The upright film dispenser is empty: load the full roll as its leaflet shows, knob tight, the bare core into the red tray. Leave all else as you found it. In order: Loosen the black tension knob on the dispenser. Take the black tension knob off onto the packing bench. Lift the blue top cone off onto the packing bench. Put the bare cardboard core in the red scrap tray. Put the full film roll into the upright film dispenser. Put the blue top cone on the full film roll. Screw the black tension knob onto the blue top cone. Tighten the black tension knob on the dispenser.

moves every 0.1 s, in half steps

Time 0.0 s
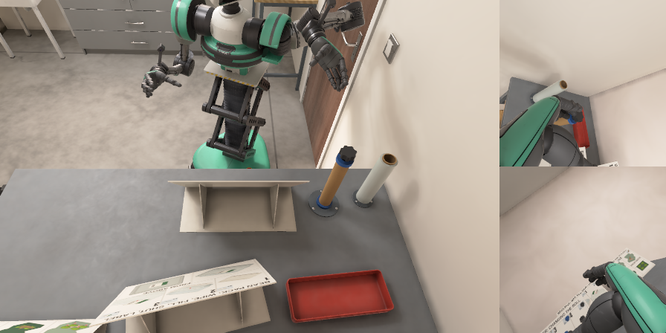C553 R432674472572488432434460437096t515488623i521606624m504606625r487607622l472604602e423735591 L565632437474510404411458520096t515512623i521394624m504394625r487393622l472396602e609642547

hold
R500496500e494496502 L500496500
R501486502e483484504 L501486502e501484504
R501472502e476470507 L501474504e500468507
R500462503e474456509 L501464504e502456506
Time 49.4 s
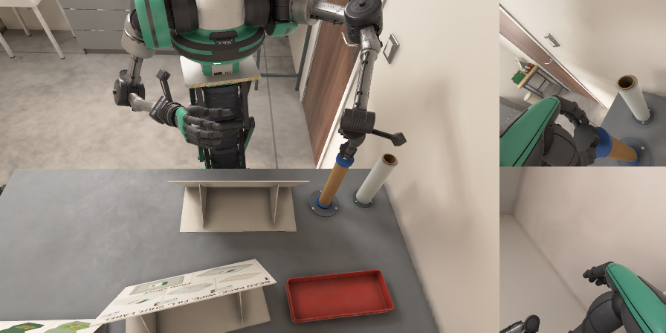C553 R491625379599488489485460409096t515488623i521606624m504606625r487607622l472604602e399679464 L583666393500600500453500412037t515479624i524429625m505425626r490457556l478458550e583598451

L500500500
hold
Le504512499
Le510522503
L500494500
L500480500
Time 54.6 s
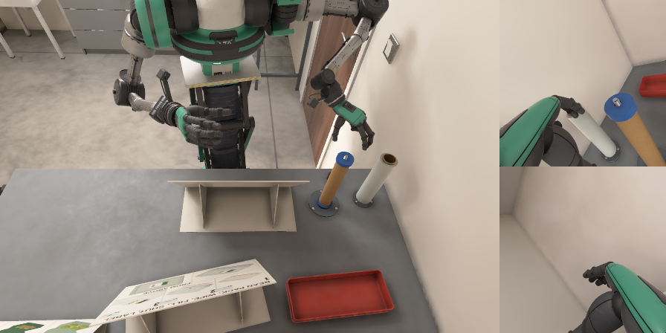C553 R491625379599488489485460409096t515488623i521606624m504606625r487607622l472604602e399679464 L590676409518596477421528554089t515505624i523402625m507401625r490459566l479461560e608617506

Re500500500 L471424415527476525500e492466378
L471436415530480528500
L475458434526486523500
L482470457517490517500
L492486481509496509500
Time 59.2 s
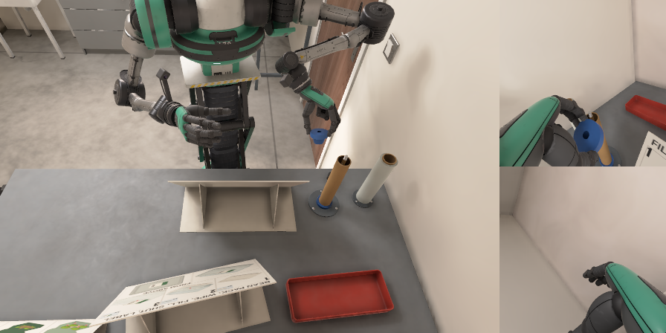C553 R490625380599488489485460409096t515488623i521606624m504606625r487607622l472604602e399679464 L559664407509590458405521524045t515483624i524423625m506424625r490459557l478459551e603615476

L495618521515492507500t504457484i498525494m500522493e490540483
L512620516525494507500t503464489i498521496m500518495l500499499e493532490
L518618514527496508500t503460487i498523495m500520494e493530493
L519620513527496508500t504456484i497525494m499522492e493532493
L518618512527496508500t504454482i497526493m499524491
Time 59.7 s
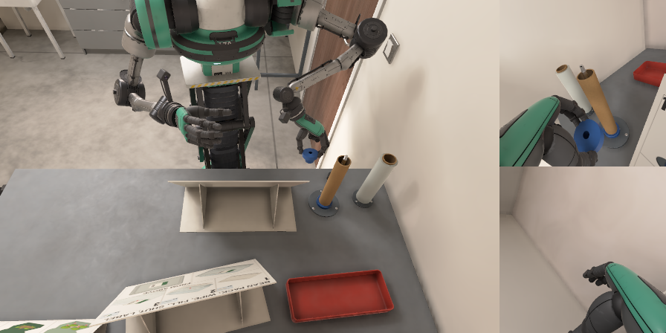C553 R491625379599488489485460409096t515488623i521606624m504606625r487607622l472604602e399679464 L561696412505597477403510522045t515483624i525423626m507424625r490457556l478458550e601624473

L520616511527496508500
L518616512526498506500
L517612510522498504500e478538479
L512606506515498504500e475534476
L507598503510498503500
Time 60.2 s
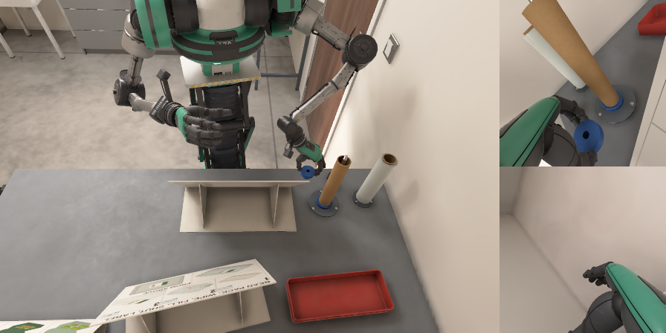C553 R491625379599488489485460409096t515488623i521606624m504606625r487607622l472604602e399679464 L565727415501600498402501520045t514483624i524423626m506424625r490457556l478458550e596634468

L502580503
L501554502
L500530500
hold
hold
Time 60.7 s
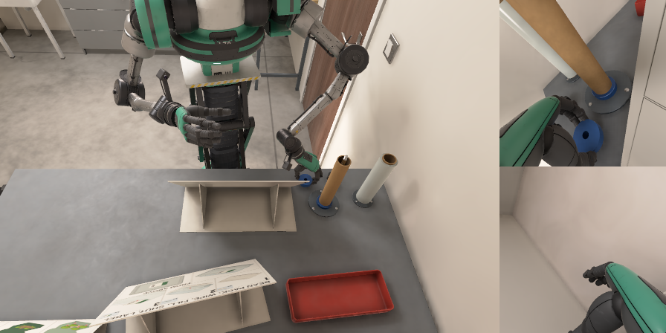C553 R490625380599488489485460409096t515488623i521606624m504606625r487607622l472604602e399679464 L566739415500600499402501519045t514483624i524423625m506424625r490457556l478458550e592641466

hold
hold
Lt503473493i498515497m500514496
L498504501t500497500i500501500m500502500
Lt500501500i500499500m500499500
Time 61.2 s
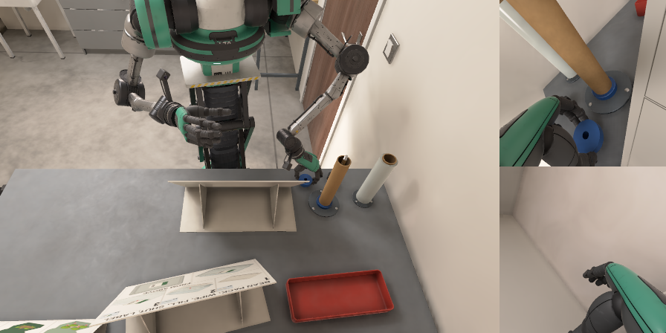C553 R491625379599488489485460409096t515488623i521606624m504606625r487607622l472604602e399679464 L566739415500600499402500519047t514485624i525422626m506423626r490457556l478458550e592641466

Lt500501500i500498500m500499500
Lt500501500i500498500m500498500
L500494500t500501500i500498500m500498500
L500482500t501508500i500493500m500492500r500501502l501502502
L500466500t501511500i499489500m500488500r500502506l500501503
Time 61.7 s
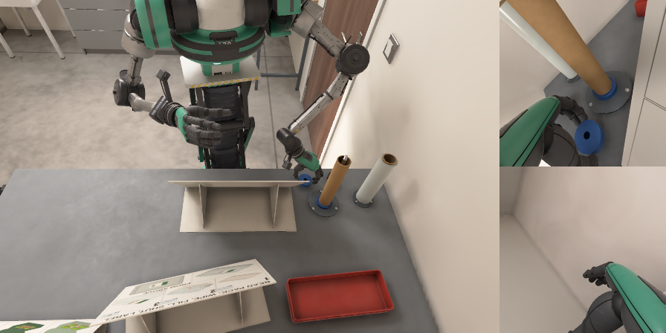C553 R491625379599488489485460409096t515488623i521606624m504606625r487607622l472604602e399679464 L565737416500600500402500520059t514490624i525416626m506417626r490458557l478459551e592640466

L496444501497500500500t501513500i499485500m500485500r500501505l500501504e517472507
L490430500490496500500t501514500i499484500m500484500r500501503l500501503e519468509
L468446496472490498500t501509500i500490500m500490500r500500502l501502505e504492502
L448476493452484495500i500498500m500496500r500500502e484524492
L439498494442482494500i500502500r500500502l501501504e473552492
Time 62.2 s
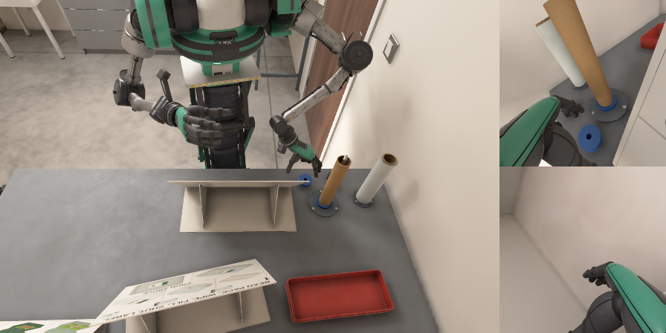C553 R491625379599488489485460409096t515488623i521606624m504606625r487607622l472604602e399679464 L558726414504597475401507511091t515506624i524400626m506400626r490459563l479461558e594638467

L445504495438482495500r500500502e467574509
L459502495439484497500r500500502l500500501e470598548
L476496497442484497500e468610586
L502488503444484498500r500501501e473600615
L526476506446486499500r500501501e475578631
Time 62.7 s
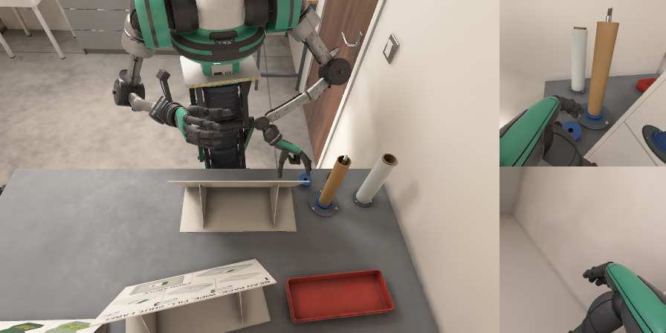C553 R491625379599488489485460409096t515488623i521606624m504606625r487607622l472604602e399679464 L552723411513572432401509491091t515506624i524401626m506400626r490460565l479461559e586661482

L552470507448488500500e479556640
L573460510453490499500e477536644
L584456511457492498500e465526645
L586454510460494499500e440526640
L579460510466494500500e418526622
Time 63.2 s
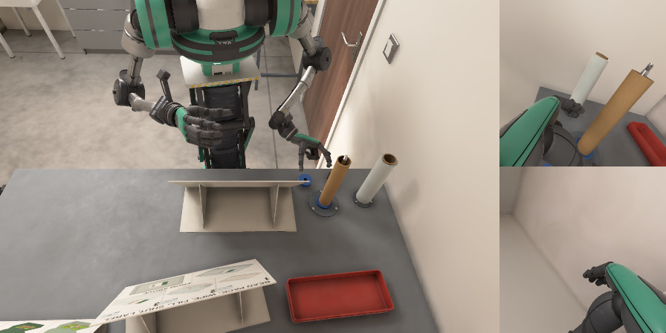C553 R491625379599488489485460409096t515488623i521606624m504606625r487607622l472604602e399679464 L572711412519541411402501480091t515506624i524401626m506400626r490460566l479461559e577672518

L559470510474496499500e420522584
L537482508484496499500e439514548
L517494503492498499500e468508520
Le489504505
hold
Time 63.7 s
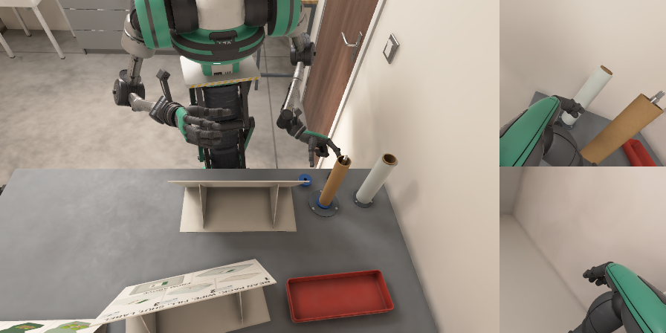C553 R491625379599488489485460409096t515488623i521606624m504606625r487607622l472604602e399679464 L578708413521532408402500478091t515506624i524401626m506400626r490460566l479461559e565675530

hold
L504504488t500496500i500503500m500503500e484510494
L506510474t500490500i500509500m500509500e470518485
L510518456t500489500i500511500m500511500e471522466
L514524444t500489500i500510500m500511500e485522452
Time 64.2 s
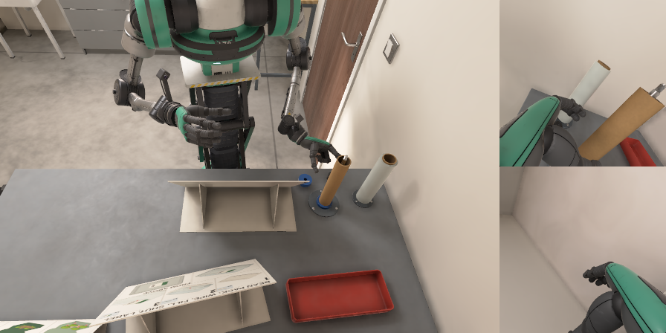C553 R491625379599488489485460409096t515488623i521606624m504606625r487607622l472604602e399679464 L580710406521532407402500478070t516495625i524411626m506410626r490460566l479461559e560678526

L516524440t500497500i500500499m500502499
L514522444t500482499i500508500m500509499r500500498l500500498
L510514456t500497500i500503500m500504500r500500501l501500500
L507510468t500490499i500507500m500507499r500499500
L503506483t500505500i500501500m500499500r500500501l500500501
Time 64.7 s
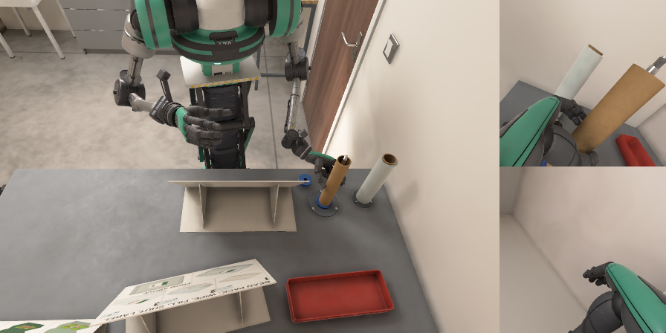C553 R491625379599488489485460409096t515488623i521606624m504606625r487607622l472604602e399679464 L583715394521532407402500478050t515483624i524418626m506419625r490460566l479461559e558682514

L501500494m500499500
Li500499500
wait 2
Lt500501500
L500500500t500494500i500505500m500505500
Lt500488500i500511500m500511500
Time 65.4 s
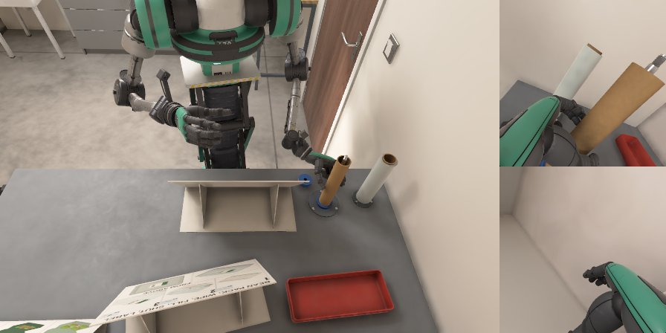C553 R491625379599488489485460409096t515488623i521606624m504606625r487607622l472604602e399679464 L583715394521532408402500478051t515486625i524420626m506420625r490460566l479461559e558682513

Lt500488500i500512500m500512500
Lt500489500i500512500m500512500
Lt500493498i500504499m500503499
Lt502474493i498510497m499509496r500499498l500499498
Lt504457483i497518494m499517492r500500497l501500497
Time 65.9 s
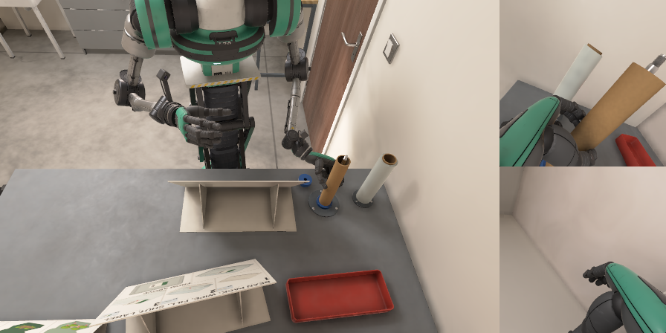C553 R491625379599488489485460409096t515488623i521606624m504606625r487607622l472604602e399679464 L583715394521532408402500478038t515480624i524427625m506426625r490459565l478461558e558682513

Lt505455481i497522493m499521492r500500497l501499497
L500492500t505456481i498525492m499523491r500500497l501499497
L500478500r500500497
L500458500r500500497l500500498
L500442500r500500497l500500498e513494508
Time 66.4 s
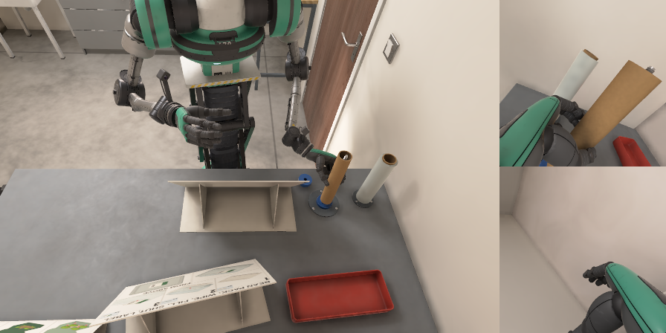C553 R491625379599488489485460409096t515488623i521606624m504606625r487607622l472604602e399679464 L583709394521532408402500478036t515478624i524428625m505427625r490460560l479460554e558682514

L500424500e516492508
L500406500r500499497l500499498e516492506
L498392501e514494502
L498382501e515496494
L500376500500500500500r499499499l500499499e516496484
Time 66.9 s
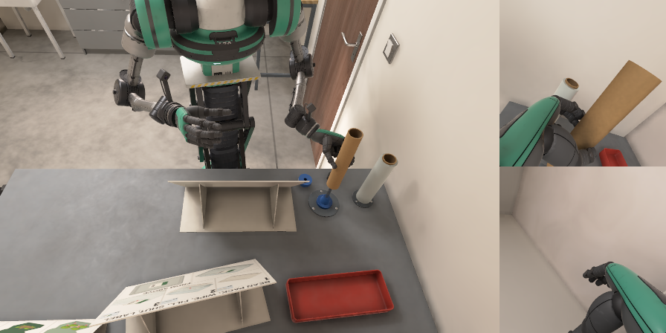C553 R491625379599488489485460409096t515488623i521606624m504606625r487607622l472604602e399679464 L583682394521532408402500478036t515478624i524428625m505427625r491459557l479459552e563680515

L500376500e515498472
L500376500e513498464
L500376500r500499499e512498452
L500380500e511496443
L500394500e512494440
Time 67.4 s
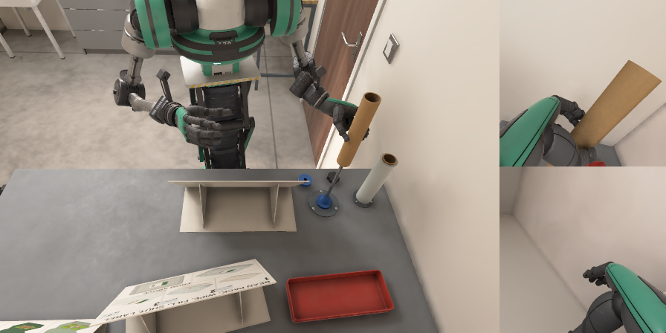C553 R491625379599488489485460409096t515488623i521606624m504606625r487607622l472604602e399679464 L583651394520532408402500478036t515478624i524428625m505427625r490457556l478458551e566679505

L500412500e509494444
L500432500e506494454
L500458500e504494468
L500482500e502496486
hold
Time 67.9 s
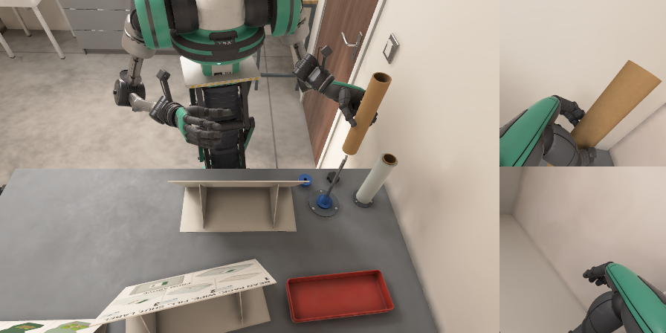C553 R491625379599488489485460409096t515488623i521606624m504606625r487607622l472604602e399679464 L583638394520532408402500478036t515478624i524428625m505427625r490457556l478458551e568678495

hold
B500500498
B500501493
B499501485
B498502476
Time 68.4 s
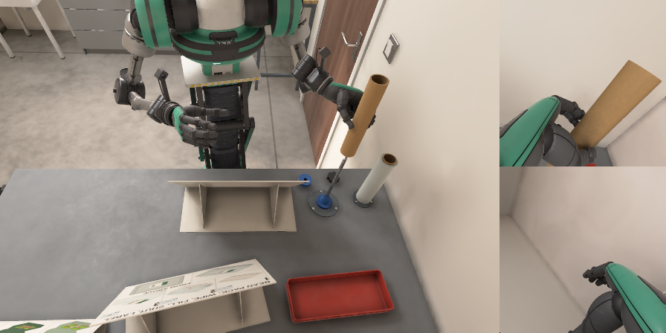C553 R488625379598488486483460410096t515488623i521606624m504606625r487607622l472604602e399679466 L580638391518532407402500481036t515478624i524428625m505427625r490457556l478458551e568678493

B497503467
B497504459
B497504452
B496505445
B496505439
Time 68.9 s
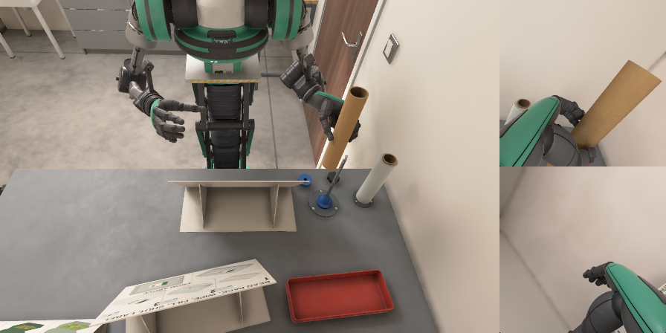C553 R470625382595488470467460414096t515488623i521606624m504606625r487607622l472604602e397679481 L563638378502532405400500498036t515478624i524428625m505427625r490457556l478458551e569678482

B496506433
B495506428
B494507423
B494507420
B495507418
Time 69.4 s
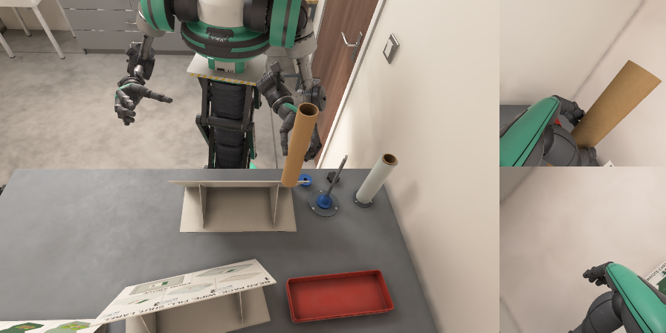C553 R443625393583488445445460426096t515488623i521606624m504606625r487607622l472604602e400679507 L532638364476532408403500526036t515478624i524428625m505427625r490457556l478458551e566678462

B495507416
B494508414
B494508414
B494508415
Lt504456481m501523491 B494507417
